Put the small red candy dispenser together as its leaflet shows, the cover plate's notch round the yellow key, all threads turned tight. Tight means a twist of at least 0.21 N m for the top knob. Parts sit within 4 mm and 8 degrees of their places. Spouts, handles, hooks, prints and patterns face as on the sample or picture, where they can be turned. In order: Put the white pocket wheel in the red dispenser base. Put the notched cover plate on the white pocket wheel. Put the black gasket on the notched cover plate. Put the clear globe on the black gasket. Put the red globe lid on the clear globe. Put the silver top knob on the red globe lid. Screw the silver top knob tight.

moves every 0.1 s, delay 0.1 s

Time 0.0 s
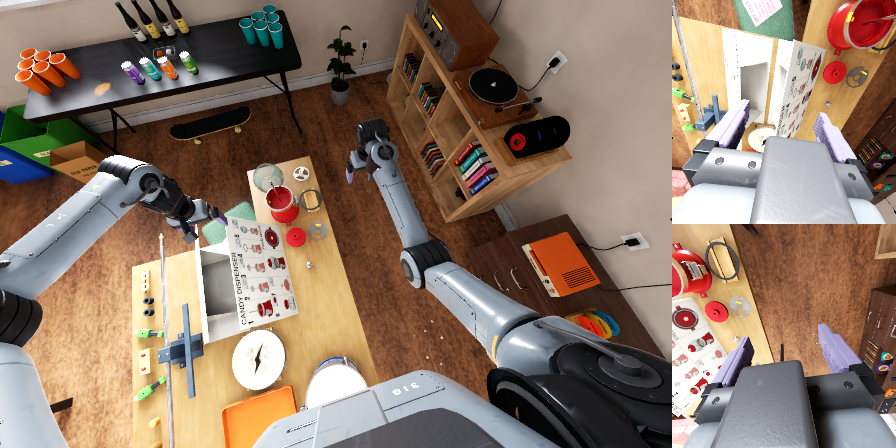C571 R522683357500600500596500529094e550636271 L397677308500600500596500529094e383580242 E483570

hold
B502498497
B506493488
B512486476
B518479463
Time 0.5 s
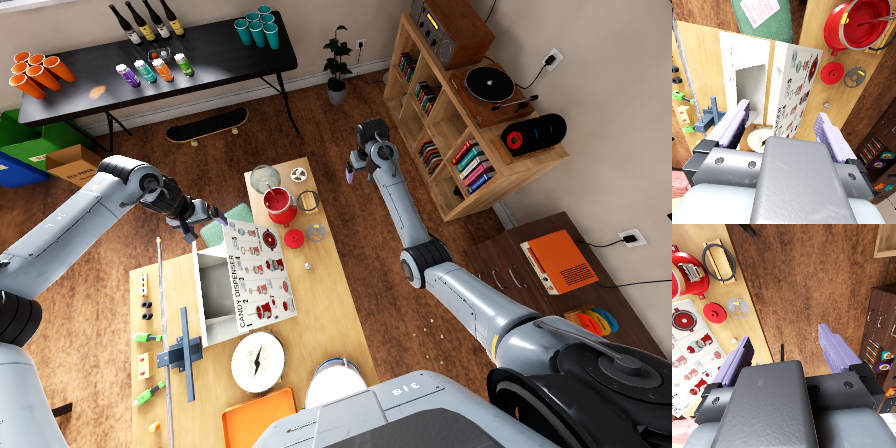C572 R525682357500600500596500528094e551635271 L400676309500600500596500528094e384579242 E483571

B523473453
B528468444
B531463436
B533459430
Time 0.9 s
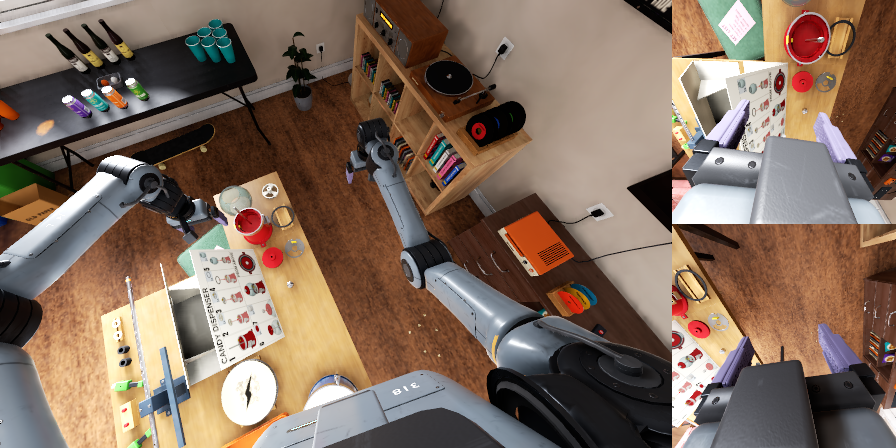C570 R530683364500600500596500527094e553635276 L404677318500600500596500527094e386579247 E483570

B535457426
B536456424
B536456424
B535457426
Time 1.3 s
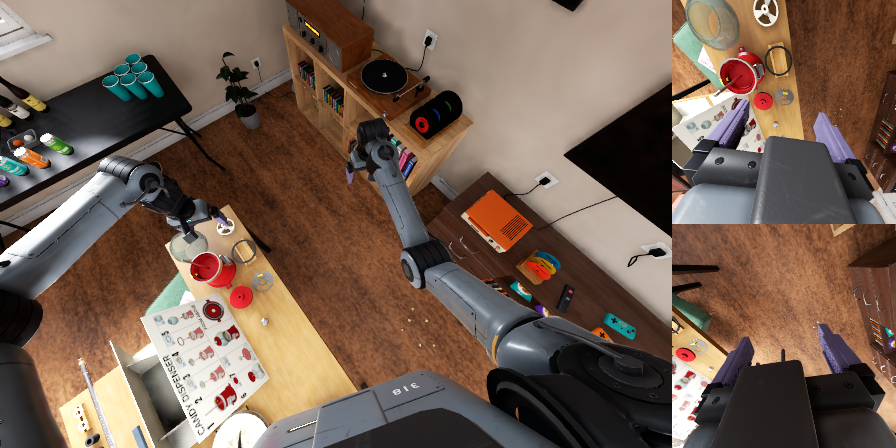C570 R532680362500600500596500526094e554633274 L406674316500600500596500527094e388577244 E483570

B533459430
B530463436
B527467444
B523473453
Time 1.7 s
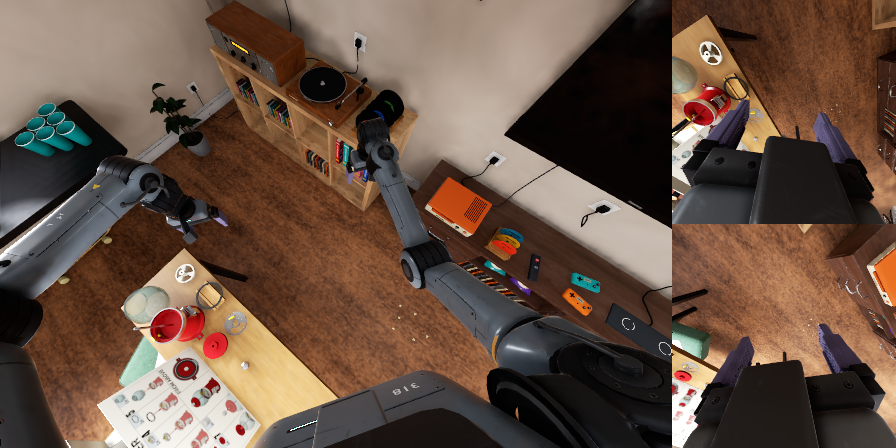C570 R532681361500600500596500526094e554635273 L406676315500600500596500526094e387578244 E483570

B518479463
B513486474
B507493487
hold
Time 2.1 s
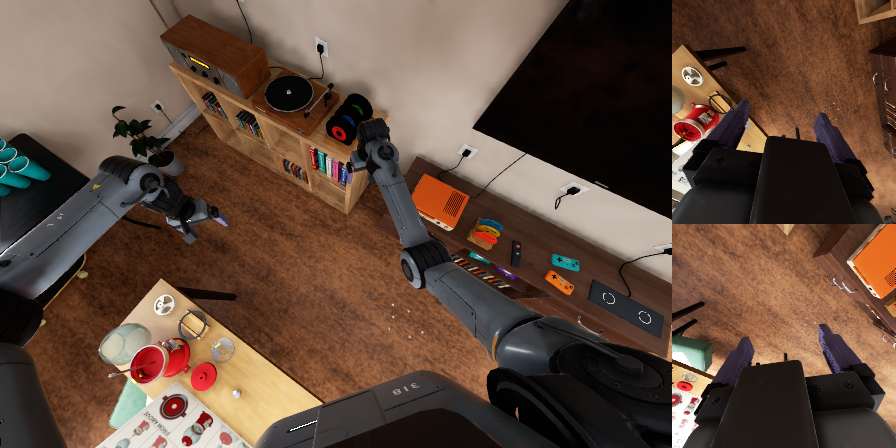C571 R526682357500600500596500528094e552635270 L401676308500600500596500528094e386579241 E483570

hold
hold
hold
hold
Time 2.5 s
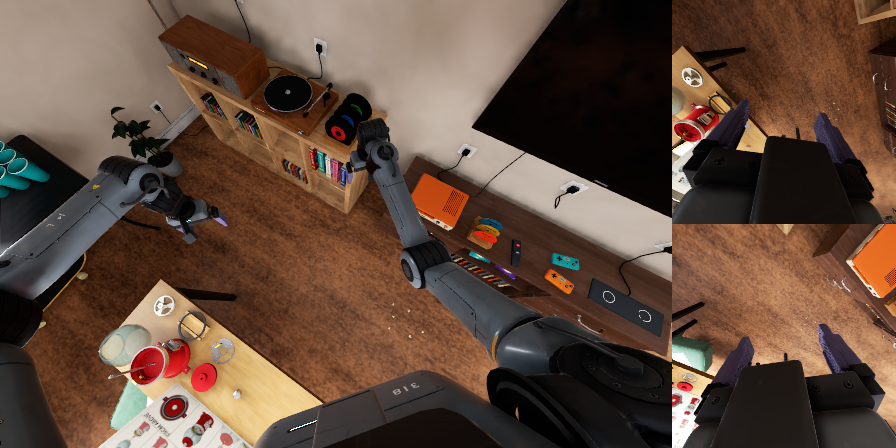C571 R525682356500600500596500529094e553635270 L400676307500600500596500529094e386579241 E483570

hold
R500501500 L500501500
R500505500e500505500 L500505500e500505500
R500511500e500512500 L500511500e500511500
R500517499e500518500 L500517499e500517500
R500521500e500520500 L500520500e500521500
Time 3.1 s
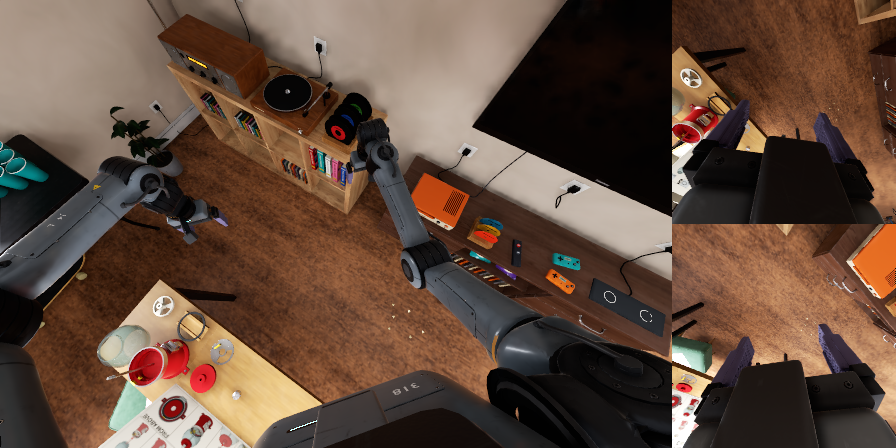C571 R525683356500600500596500529094e553636270 L400677307500600500596500529094e386580241 E483570

R500525500e500521500 L500525500e501523500
R500526500e500521500 L500526500e501523501
R500523500e500521500 L500523500e501522500
R500520500e500521500 L500520500e500521500
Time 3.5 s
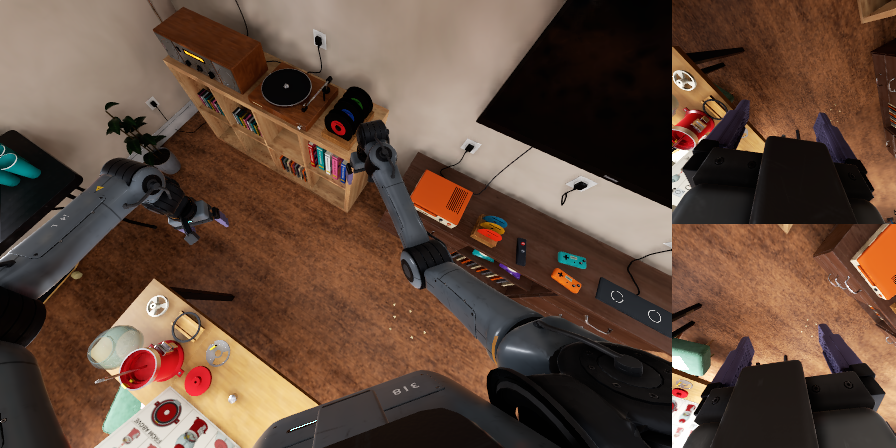C570 R523686359500600500596500528094e550637273 L398680311500600500596500528094e383581245 E483570

R500519500e500521500 L500520500e500520500
R500521500e500521500 L500520500e500521500
R500521500e500521500 L500521500e500521500
R500521500e500521500 L500521500e500521500
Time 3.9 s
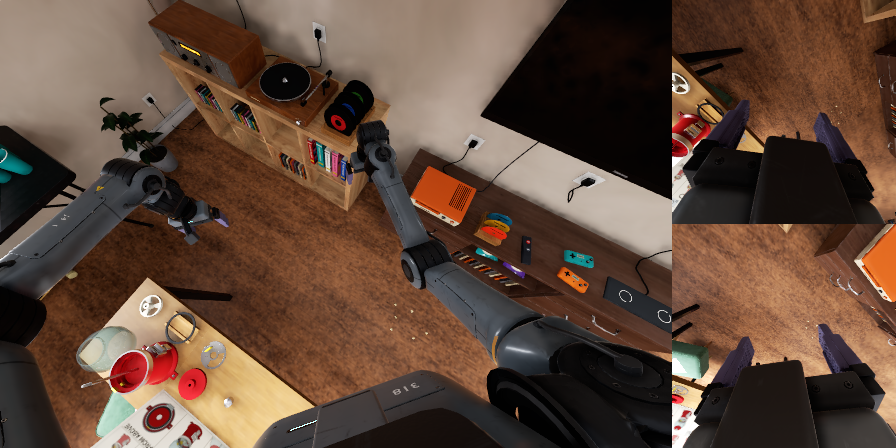C571 R527686356500600500596500529094e555637270 L402680307500600500596500529094e388582242 E483570

R500521500e500521500 L500521500e500521500
R500520500e500521500 L500520500e500521500
R500519500e500521500 L500520500e500520500
R500520500e500521500 L500520500e500520500
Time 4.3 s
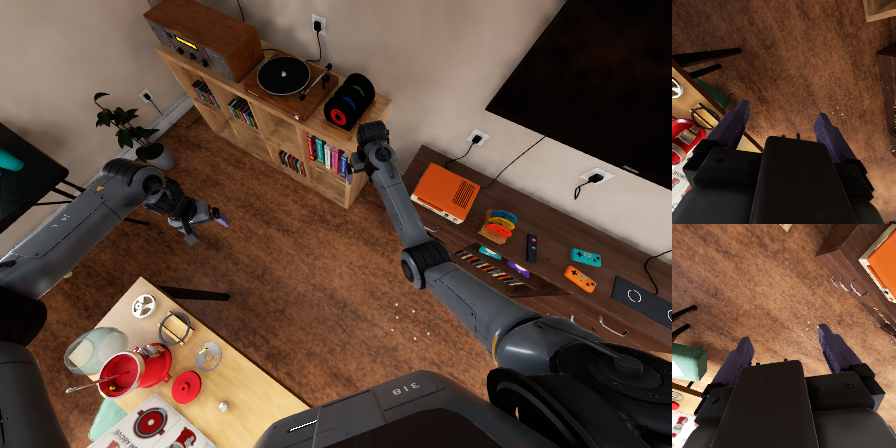C571 R523686358500600500596500528094e551637272 L398680309500600500596500529094e384582243 E483570

R500520500e500521500 L500520500e500520500
R500521500e500521500 L500521500e500521500
R500521500e500521500 L500521500e500521500
R500519500e500521500 L500519500e500520500
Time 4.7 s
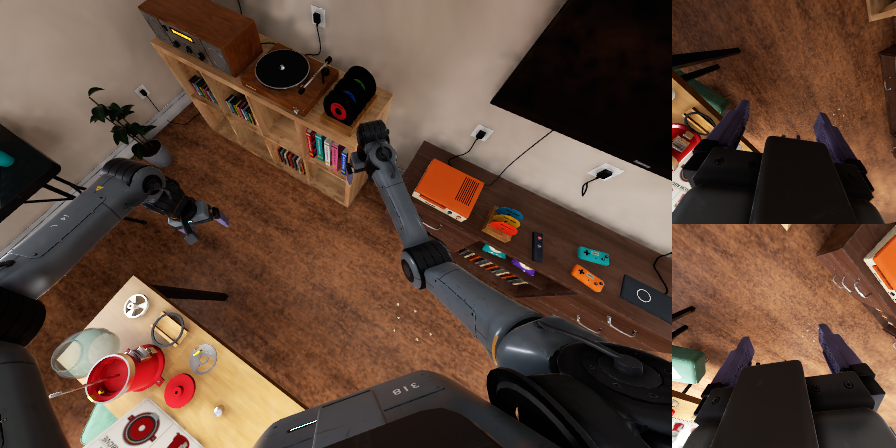C571 R523685356500600500596500527094e550637270 L398680309500600500596500528094e383581243 E483570

R500514500e500520500 L500513500e499517499
R500508500e500512500 L500507501e499510499
Re500504500
hold
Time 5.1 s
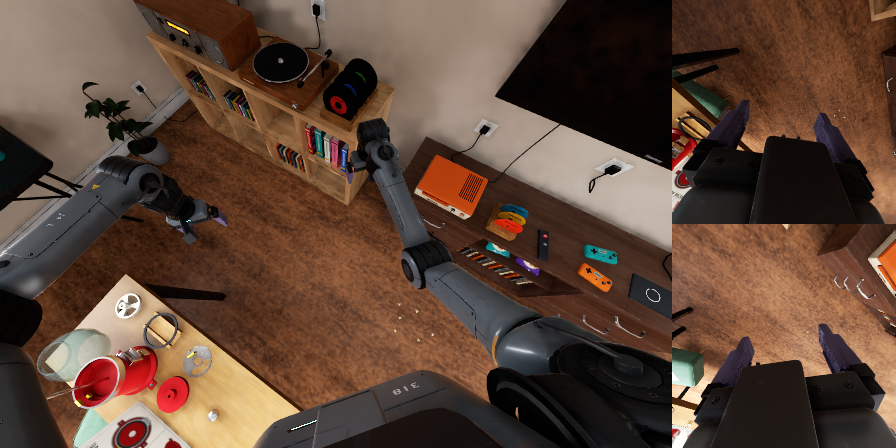C571 R523683358500600500596500529094e551637272 L398677308500600500596500529094e384580242 E483571

hold
R500501500
hold
E504499
E519496
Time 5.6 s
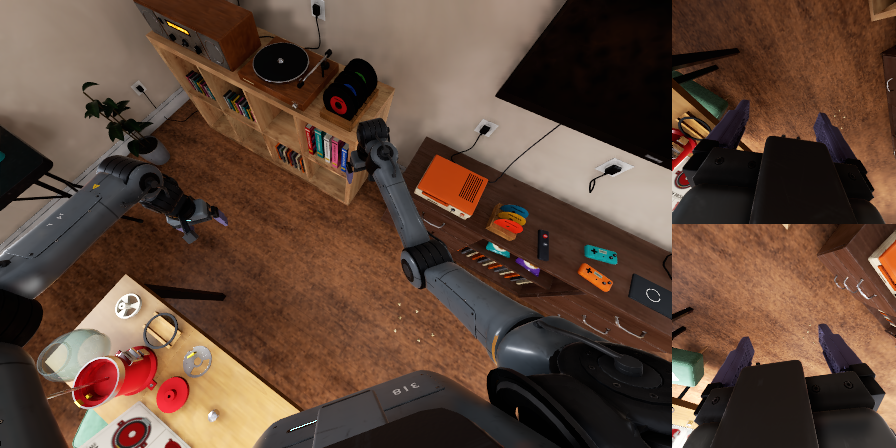C571 R523683358500600500596500529094e551636272 L398677309500600500596500529094e384580242 E483570

E544491
E574484
E603478
E628473
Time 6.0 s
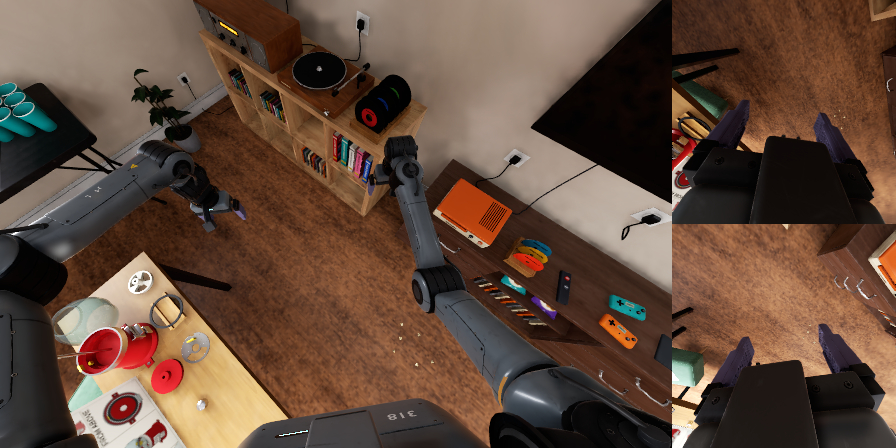C569 R542684352500600500599500514094e556637263 L411678323500600500599500514094e387581260 E495568

E648469
E660467
E664466
E660466
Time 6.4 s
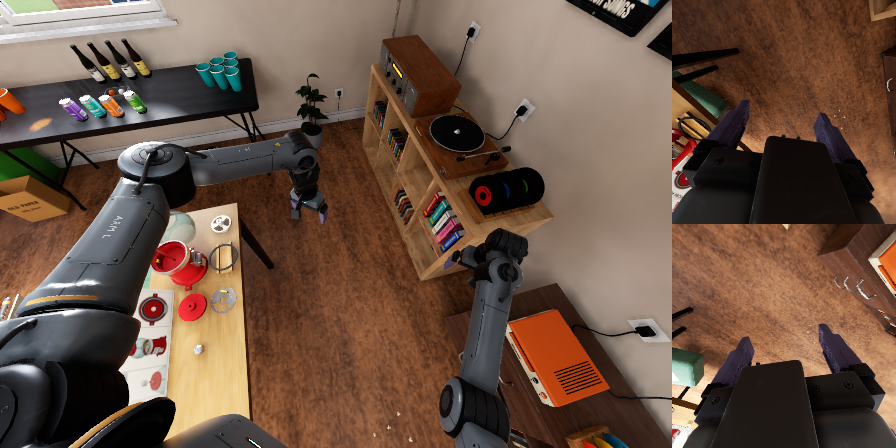C561 R601686302500600500589500454094e561639221 L477680354500600500589500454094e421582316 E532560

E648468
E629473
E604478
E574485
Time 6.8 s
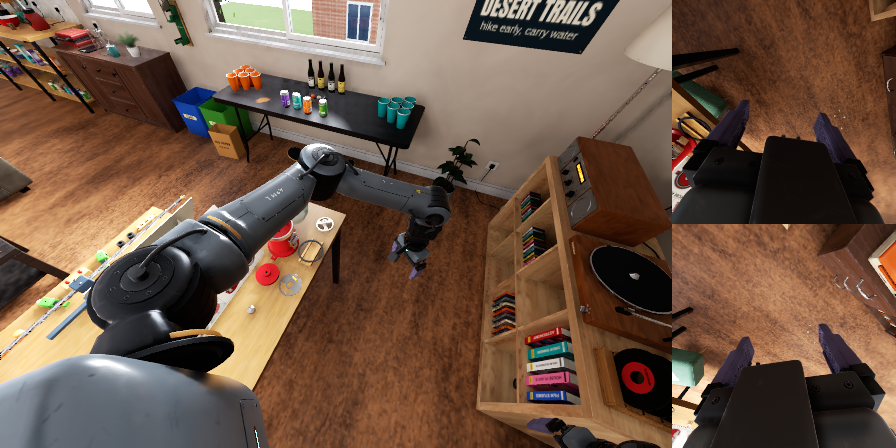C553 R624686226500600500543500410094e543639185 L557680342500600500543500410094e490583346 E569553

hold
hold
hold
hold
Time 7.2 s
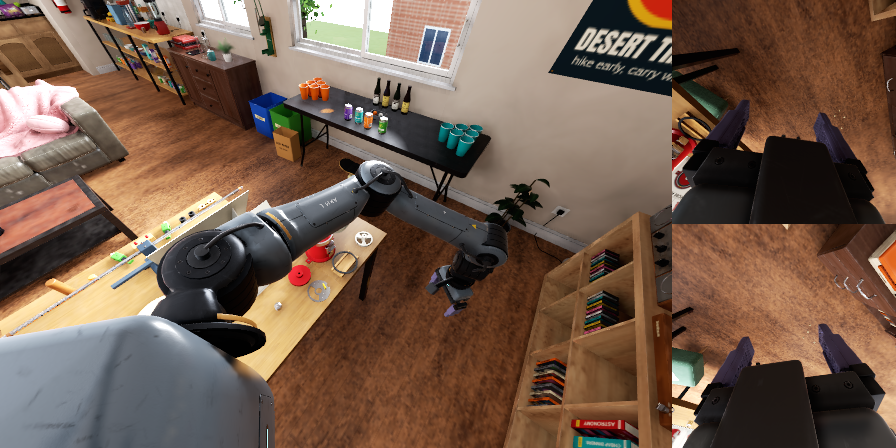C550 R620690194500600500518500402094e532642176 L585683324500600500518500402094e521586345 E580550

hold
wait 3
L500502502500499499500
L500507506500495498500
L500514513500491497500e491512506
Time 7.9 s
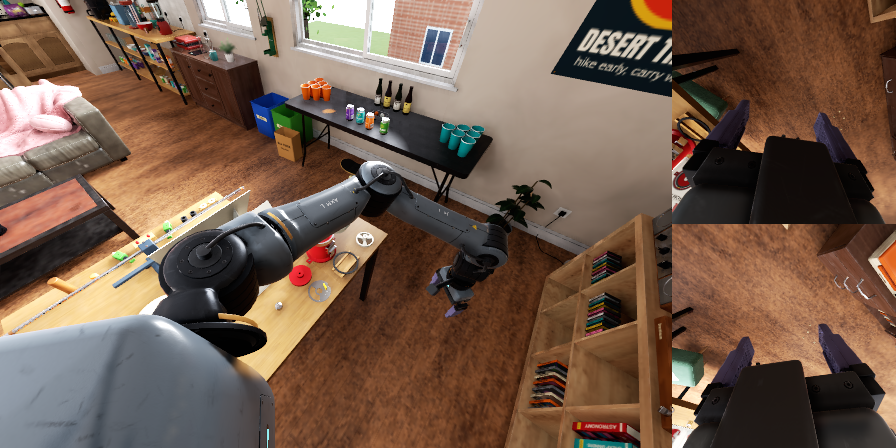C550 R620690194500600500518500402094e532642176 L586684324501600500519500402094e521586345 E580550

L501520520501486496500e487518507
L499525529501481494500e483522510
L495528538502477493500e477523513
L489531550505473493500e474524513
